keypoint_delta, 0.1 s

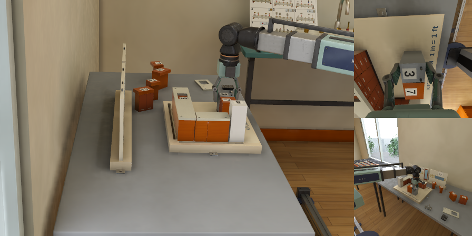R 203 663 1882, 0 100 0, 100 0 7, 59. Camera 717, 2 37 93, 100 -5 0

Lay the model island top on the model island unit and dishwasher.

R500486500
